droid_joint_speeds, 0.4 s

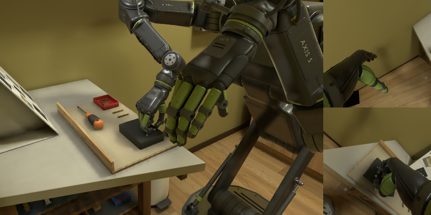R joints 99 35 -124 127 -144 65 -77, 416 -100 33, 0 -1 -100, 99 15 -1, 4, tips 17 33 106, 20 61 108, 7 44 70, -10 40 61, -22 40 55. L joints 63 23 -18 98 31 -115 22, 558 225 265, 0 0 -100, -100 0 0, 96, tips 15 12 123, 21 -106 124, 4 -106 125, -13 -107 122, -28 -104 102. Torso joints 401. Base. Camera 833 482 470, -55 -71 -44, -80 60 2

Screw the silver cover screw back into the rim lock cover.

[0.32, 0.20, -0.40, -0.31, 0.50, -1.58, -1.92, 0.96, 0.000, 0.000, 0.000, -0.004, 0.000, 0.000, 0.001, -0.001, 0.005, 0.000, -0.001, 0.006, 0.001, 0.000, 0.007, -0.01, 0.00, 0.00, 0.00, 0.00, 0.01, 0.00, 0.00, 0.000, 0.000, 0.000, 0.000, 0.000, 0.000, 0.000, 0.000, 0.000, 0.000, 0.000, 0.000, 0.000, 0.000, 0.000, 0.002, 0.000, 0.000, 0.000]
